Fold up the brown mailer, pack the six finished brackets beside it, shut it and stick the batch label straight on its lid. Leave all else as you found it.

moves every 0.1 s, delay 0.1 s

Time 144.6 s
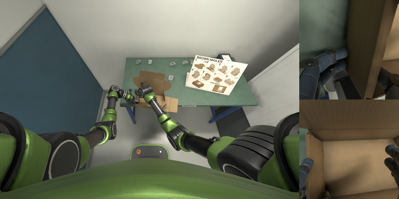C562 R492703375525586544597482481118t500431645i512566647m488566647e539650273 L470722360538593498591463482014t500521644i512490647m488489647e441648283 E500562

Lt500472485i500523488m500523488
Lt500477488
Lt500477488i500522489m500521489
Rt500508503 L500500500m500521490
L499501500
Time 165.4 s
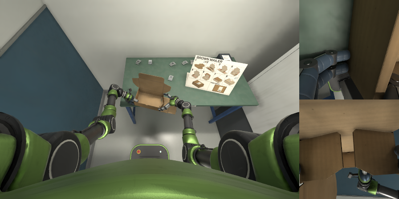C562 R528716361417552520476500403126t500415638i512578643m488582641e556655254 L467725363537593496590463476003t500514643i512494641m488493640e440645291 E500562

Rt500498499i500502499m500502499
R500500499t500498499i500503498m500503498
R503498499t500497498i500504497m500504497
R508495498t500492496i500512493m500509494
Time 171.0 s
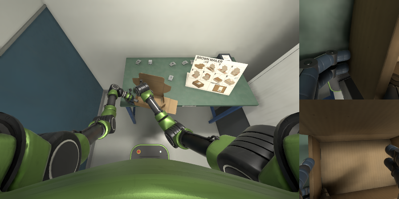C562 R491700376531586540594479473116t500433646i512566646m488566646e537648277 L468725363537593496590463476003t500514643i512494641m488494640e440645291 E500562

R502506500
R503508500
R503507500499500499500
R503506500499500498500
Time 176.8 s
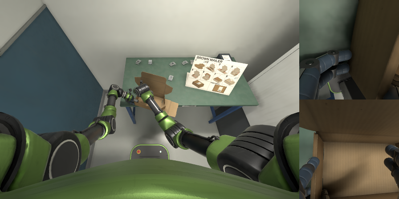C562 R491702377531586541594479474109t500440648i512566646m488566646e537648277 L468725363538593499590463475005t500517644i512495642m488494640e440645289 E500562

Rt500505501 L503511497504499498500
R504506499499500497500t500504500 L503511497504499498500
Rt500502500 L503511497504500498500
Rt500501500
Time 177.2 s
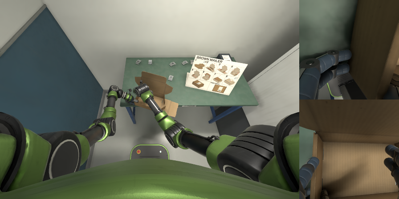C562 R491702377532585541594478474109t500440648i512566646m488566646e536648277 L468725363539592502589463474005t500517644i512495643m488494640e440646288 E500562

Rt500499500
R503505499t500499500
Rt500498499
Rt500497499
Rt500497499
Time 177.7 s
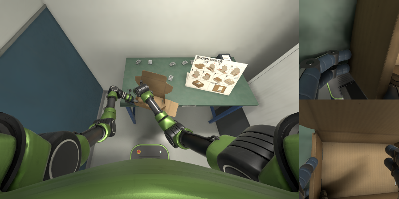C562 R491702377532585541594478473111t500438647i512566646m488566646e536648277 L468725363539592503589463473005t500517644i512495643m488494639e440647287 E500562

Rt500497499
R501501500
R501497500t500497500
R506493498500501499500t500497500
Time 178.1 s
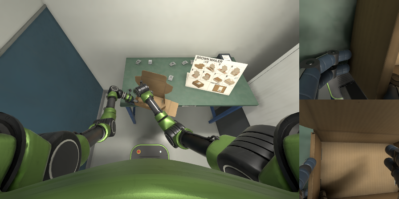C562 R491702376533585541594477473114t500435646i512566646m488566646e536648277 L468725363539592503589463473005t500517644i512495643m488495639e440647287 E500562

R514490496500502501500t500497500
R528490492500504503500t500499500
R542490488501506506500
R553493485501506505500t500501500
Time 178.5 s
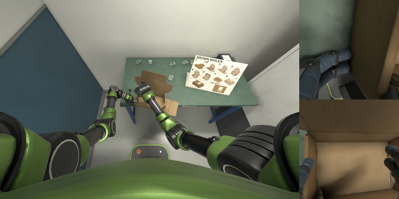C562 R495699375533586540593478472117t500432646i512566646m488566646e539649274 L468725363539592503589463473005t500517644i512495643m488495639e440647287 E500562

R559497484
R560500485500502501500
R560502485
R560502486
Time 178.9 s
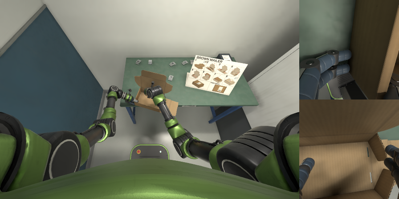C562 R516698369530587539593483467116t500433646i512566646m488566646e550654261 L468725363539592503589463473005t500517644i512495643m488495639e440647287 E500562

R560502486
R559502486
R556503486
R549506488
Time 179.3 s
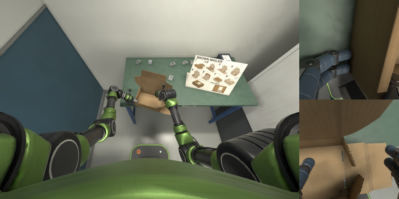C562 R534698364530587539593483467116t500433646i512566646m488566646e554655253 L468725363539592503589463473005t500517644i512495643m488495639e440647287 E500562

R540509490
R528509493
R516506497
hold
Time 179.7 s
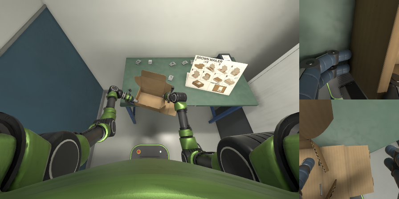C562 R549701360530587539593483466116t500433646i512566646m488566646e555655247 L468725363539592503589463473005t500517644i512495643m488495639e440647287 E500562

hold
hold
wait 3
R499501501
hold
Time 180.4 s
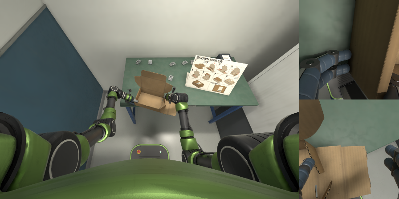C562 R550701360531587539592482466116t500433646i512566646m488566646e555655247 L468725363539592503589463473005t500517644i512495643m488495639e440647287 E500562

hold
hold
R501503502500499500500
R502506504
R503507505500498500500
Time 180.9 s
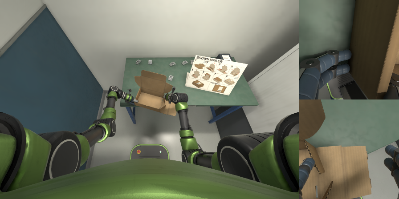C562 R550701360531587539593482467116t500433646i512566646m488566646e555655247 L468725363539592503589463473005t500517644i512495643m488495639e440647287 E500562

R503507504
R502506502499499499500
R502506500499499498500
R501505499
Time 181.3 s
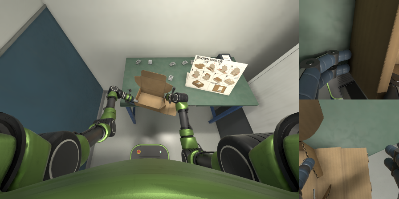C562 R551704361531587539593482468116t500433646i512566646m488566646e555655248 L468725363539592503589463473005t500517644i512495643m488495639e440647287 E500562

R501505499499500498500
R501506498499500498500
R501507497
R501507496499500498500
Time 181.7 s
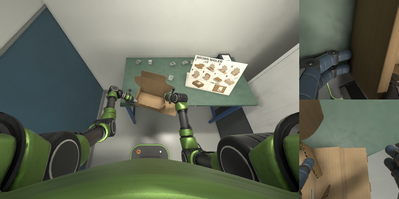C562 R551704361532586539593480469116t500433646i512566646m488566646e555655248 L468725363539592503589463473005t500517644i512495643m488495639e440647287 E500562

R501508496
R501508496499500497500
R501508497
hold
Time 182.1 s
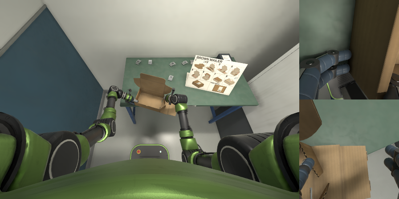C562 R551705360532586540593480469117t500432645i512566646m488566646e555655247 L468725363539592503589463473005t500517644i512495643m488495639e440647287 E500562

Rt500501500
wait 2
Lt500479490i500506497m500505501
Lt500472485i500512494m500510498
Li500512493
Rt500502501 Lt500472485
L503511498501499501500m500511498
L503511498501499503500
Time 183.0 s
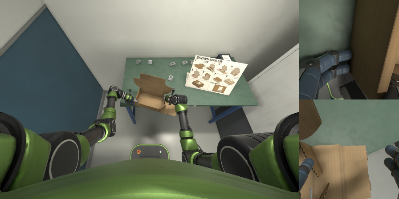C562 R551705360532586540593480469117t500432645i512566646m488566646e555655246 L468725363539592503589463473004t500516644i512496642m488495639e440646287 E500562

L503511498502499504500
L503511498502500505500
Rt500502501 L502512498503500505500
L502512498502500505500
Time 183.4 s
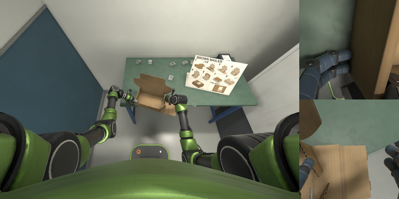C562 R551705360532586540593480469116t500433645i512566646m488566646e555655246 L468724363535594505591467473004t500516644i512495642m488494640e441647286 E500562

L501512498502499504500
hold
Rt500502501
hold
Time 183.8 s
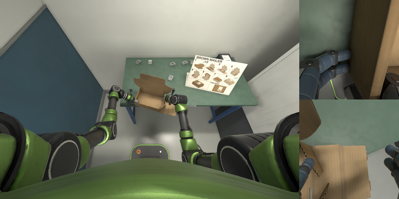C562 R551705360532586540593480469116t500433645i512566646m488566646e555655247 L468724363532595506592471472004t500515643i512494643m488494641e441648284 E500562

hold
R501502499498500498500
R500497499499500499500t500501501
R497491500500500500500
R492485501500500501500t500501501
R481483504500500502500t500499500
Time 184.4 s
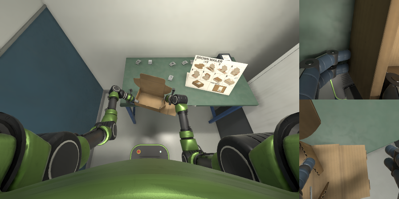C562 R551704359532586540593480469115t500434646i512566646m488566646e555655246 L468724363532595506592471472004t500515643i512494643m488494641e441648283 E500562

R469485508
R456490512t500499499
R447494515
R442497516
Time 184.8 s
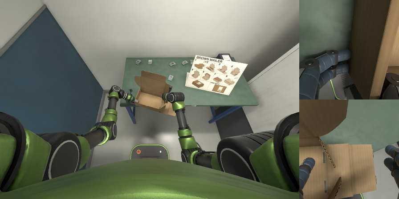C562 R539699362530587540593482469116t500433646i512566646m488566646e554655251 L468724363532595506592471472004t500515643i512494643m488494641e441648283 E500562

R440498517499500500500
R439498517
R439498517
R441498517500500500500
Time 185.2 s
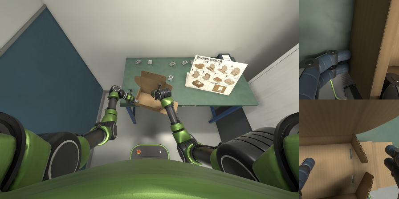C562 R519698368531587539593481468116t500433646i512566646m488566646e549653262 L468724363532595506592471472004t500515643i512494643m488494641e441648283 E500562

R443499516500500499500
R446501516
R451504514499500499500
R464507511
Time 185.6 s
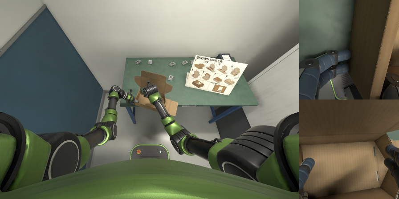C562 R502698373532586539593480468116t500433646i512566646m488566646e542651270 L468724363532595506592471472004t500515643i512494643m488494641e442648283 E500562

R477509507
R489508503
hold
hold
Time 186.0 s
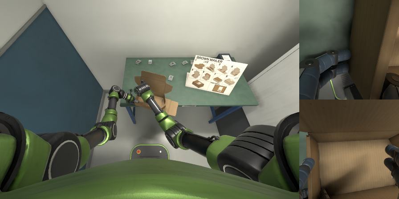C562 R492700376533586538592479468116t500433646i512566646m488566646e537648276 L468724363532595506592471472004t500515643i512494643m488494641e442648283 E500562

hold
R506496499
R514492497
R531491493501500502500
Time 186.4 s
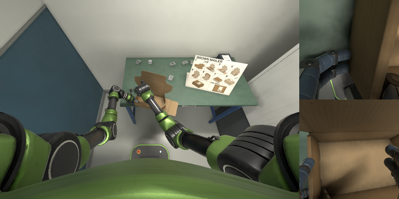C562 R493700376532586538593479468116t500433646i512566646m488566646e537648276 L468724363532595506592471472004t500515643i512495643m488494641e442648283 E500562

R547494490501500503500
R558498487501500503500 L501512498500500500500
R562500487 L501512498499500498500
R562501486 L501512498499500496500
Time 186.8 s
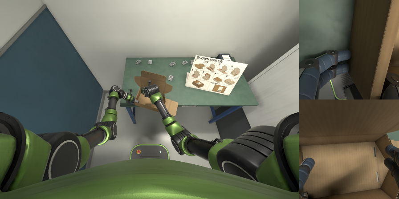C562 R508698372529587540593483468116t500433646i512566646m488566646e544652269 L468724363533594506591470472004t500515643i512495643m488494641e441648283 E500562

R562502486 L501512498499499495500
R562502485500500499500 L501512498499499494500
R561502485 L502511498499499494500
R558504486
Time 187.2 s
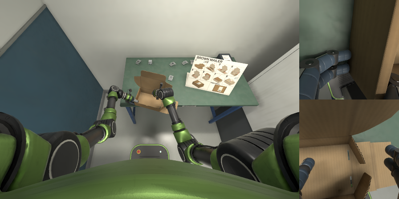C562 R529698366529587540593483469116t500433646i512566646m488566646e552654258 L468725363538592504590464473004t500516644i512495642m488495640e441647286 E500562

R554506488 L502511497500500497500
R545511490
R535513493 L503511497
R521511495
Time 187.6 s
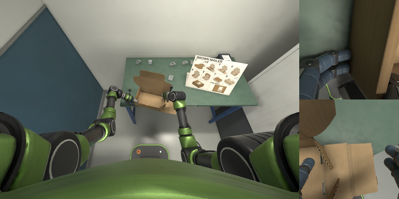C562 R547700362529587540593483469116t500433646i512566646m488566646e555655250 L468724363540592503589462474004t500515643i512495642m488495640e440646287 E500562

hold
hold
hold
hold
R501499507500498500500
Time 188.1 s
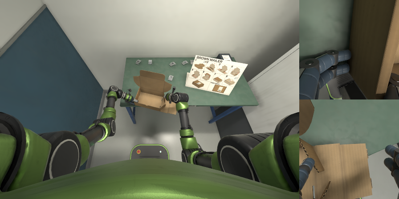C562 R551702361530587540593483468116t500433646i512566646m488566646e555655248 L468724363540592503589462474004t500515643i512495642m488495640e440646287 E500562

R501498512500497500500
R502500512
R501504507
R501508502499499499500 L503511497500500500500
